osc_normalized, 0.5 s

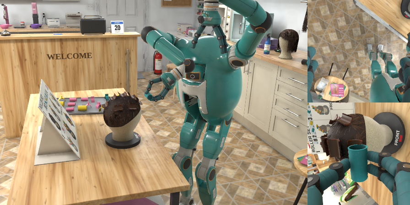R 513 30 232, 70 -41 -58, -51 27 -81, 21, tips 0 -20 145, 12 19 146, -12 19 146. L 468 315 496, 0 0 -100, 0 -100 0, 126, tips 0 75 145, 12 -74 147, -12 -74 147. Base. Camera 1581 1047 722, -69 -64 -34, -68 73 2

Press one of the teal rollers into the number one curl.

[0.175, -0.115, -0.096, -0.028, 0.024, 0.009, 0.89, 0.000, 0.000, 0.000, 0.000, 0.000, 0.000, 0.000, 0.000, 0.000, 0.000, 0.000, 0.000, 0.000, 0.000, 0.000, -1.00, 0.000, 0.000, 0.000, 0.000, 0.000, 0.000, 0.000, 0.000, 0.000, 0.000, 0.000, 0.000]
